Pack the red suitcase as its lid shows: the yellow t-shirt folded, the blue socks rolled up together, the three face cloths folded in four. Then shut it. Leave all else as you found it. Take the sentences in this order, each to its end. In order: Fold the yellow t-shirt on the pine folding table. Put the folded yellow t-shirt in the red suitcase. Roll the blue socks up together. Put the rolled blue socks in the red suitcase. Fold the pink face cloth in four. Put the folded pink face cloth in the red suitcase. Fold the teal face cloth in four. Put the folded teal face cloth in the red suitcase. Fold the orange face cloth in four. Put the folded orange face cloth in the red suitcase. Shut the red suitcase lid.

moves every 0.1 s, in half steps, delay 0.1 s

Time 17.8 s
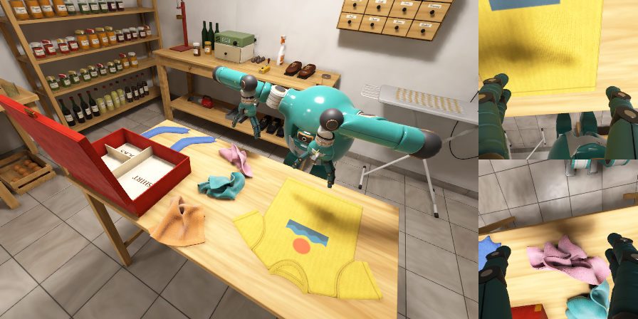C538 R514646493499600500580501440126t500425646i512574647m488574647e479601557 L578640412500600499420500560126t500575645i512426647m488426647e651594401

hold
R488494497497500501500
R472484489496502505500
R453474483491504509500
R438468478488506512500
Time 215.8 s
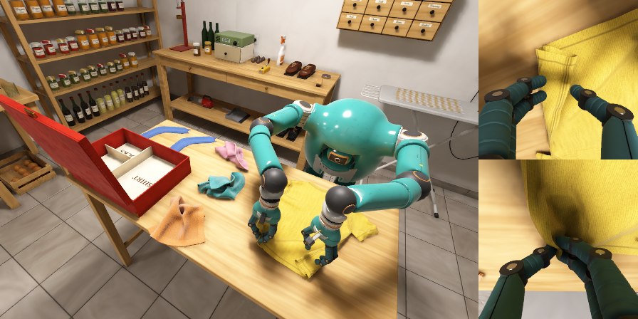C538 R528667359493599488591501459000t500491646i512504646m488504648e528612441 L569661344497600495445503583031t500525645i512476647m488477647e638616376

L481510498500512500500
L481514498500510500500
L478518499500506500500
L483520499
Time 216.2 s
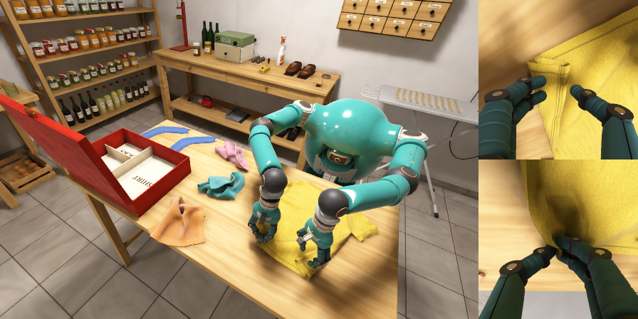C538 R528667359493599488591501459000t500491646i512504646m488504648e528612441 L564664344497600496452502588031t500525645i512476647m488477647e632616381

L487518499
L495512497500500500500
hold
hold
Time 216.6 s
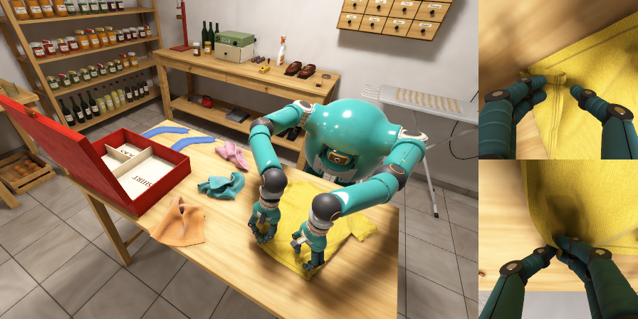C538 R528667359493599488591501459000t500491646i512504646m488504648e528612441 L562667343497600496453502588031t500525645i512476647m488477647e627617385

hold
L500502500
L501506498
L502508496
L502510496498502499500
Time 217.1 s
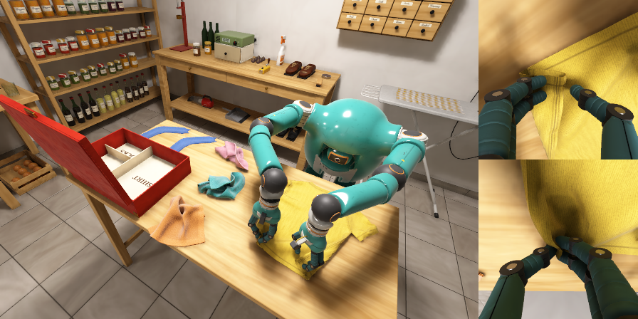C538 R528667359493599488591501459000t500491646i512504646m488504648e528612441 L562668343497600496453502588031t500525645i512476647m488477647e627618385

L501510498
L502510496
L501508498
hold
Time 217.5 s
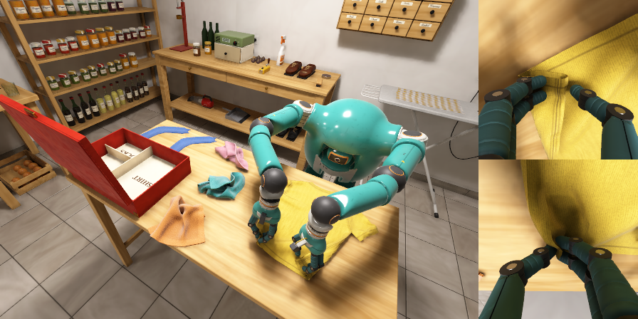C538 R528667359493599488591501459000t500491646i512504646m488504648e528612441 L562670342497600495454503589031t500525645i512476647m488477647e627619384

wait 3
Lt500496500i500505500m500505500
hold
Lt500496500i500505500m500505500
Lt500496500i500506500m500505500
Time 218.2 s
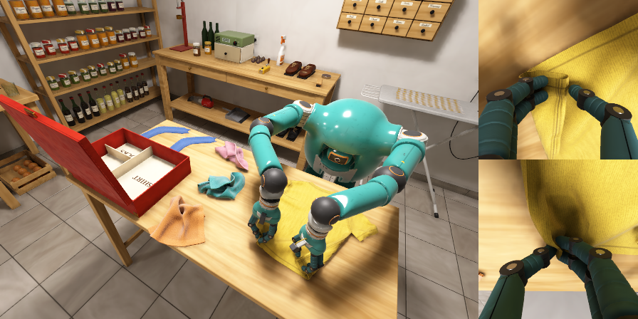C538 R528667359493599488591501459000t500491646i512504646m488504648e528612441 L562670342497600495454503589026t500522645i512479647m488480647e627619384

Lt500496500i500505500m500505500
Lt500496500i500506500m500506500
Lt500496501i500506500m500506500
Lt500496501i500506500m500506500
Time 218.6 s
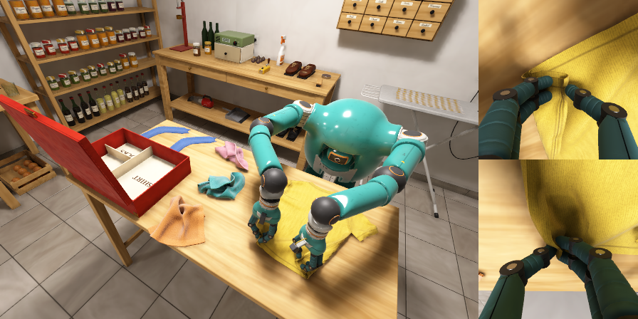C538 R528667359493599488591501459000t500491646i512504646m488504648e528612441 L562670342497600495454503589014t500517645i512486647m488486647e627619384

Lt500495500i500506500m500506500
Lt500494500i500506500m500506500
Lt500494500i500506500m500506500
Lt500494499i500506499m500506499
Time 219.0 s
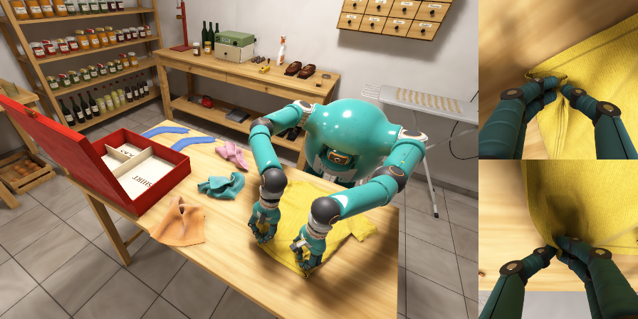C538 R528667359493599488591501459000t500491646i512504646m488504648e528612441 L562670342497600495454503589001t500511646i512493647m488493647e627619384

Lt500494499i500506499m500507499
Lt500493499
Lt500494497i500505498m500505498
Lt500482491i500514493m500514493
